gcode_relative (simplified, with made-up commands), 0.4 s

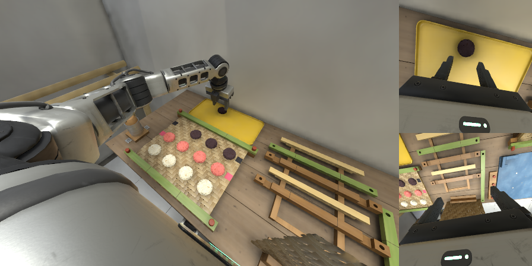R 383 -264 1097, 0 0 -100, 0 -100 0, 110. L 612 229 829, 30 -3 -95, -10 -100 0, 56. Base. Head 31 49. Camera 107 41 1222, 57 34 -75, 52 -85 0

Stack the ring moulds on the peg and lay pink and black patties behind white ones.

T2 G91 G1 X29.1 Y-2.9 Z-0.5 A-0.1 B-2.8 C0.0 S55.7
